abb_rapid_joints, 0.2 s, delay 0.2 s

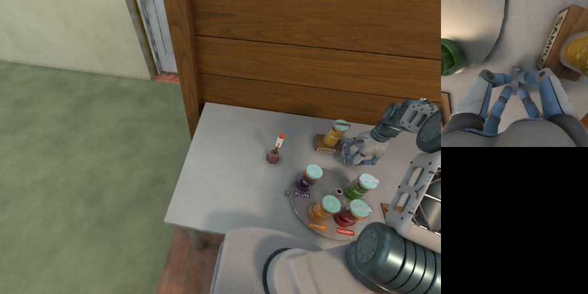R joints 65 -50 46 86 0 48 13, 564 -269 39, 0 0 -100, 88 -48 0, 21, tips 0 -19 158, 23 0 158, 0 21 158, -19 0 158. Torso joints 597. Base. Camera 10 179 758, 56 13 -82, 23 -97 0
MoveAbsJ [65.4,-50.2,46.0,85.9,0.1,48.2,13.4], vmax, fine, tool0;
g_MoveTo 21.0;
Set_thumb [0.0,-18.6,157.8];
Set_index [22.9,0.0,157.6];
Set_middle [0.0,21.4,157.9];
Set_ring [-19.0,0.0,157.8];
Set_torso [596.9];
Set_base [0.0,0.0,0.0];

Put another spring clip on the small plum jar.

MoveAbsJ [65.3,-50.2,45.3,86.1,0.1,48.7,13.9], vmax, fine, tool0;
g_MoveTo 0.0;
Set_thumb [0.0,-10.0,154.6];
Set_index [13.3,0.0,153.6];
Set_middle [0.0,12.2,153.9];
Set_ring [-11.5,0.0,153.9];
